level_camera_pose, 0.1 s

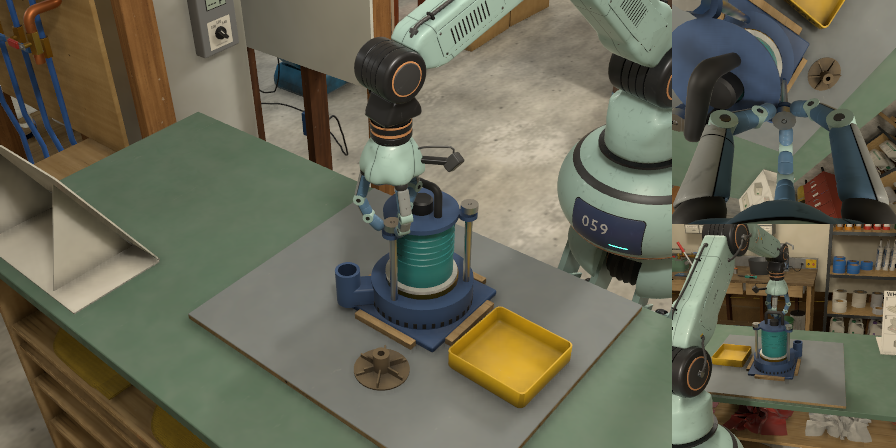R 44 720 999, 0 100 0, -69 0 -72, 23, tips 0 -19 146, 18 6 146, -17 13 147. Camera 1802, -4 58 81, 100 6 0
R511680500500600500431500428023t500500500i500500500m500500500

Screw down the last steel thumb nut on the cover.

R511678500500600500431500427041t500489500i508507500m490504500
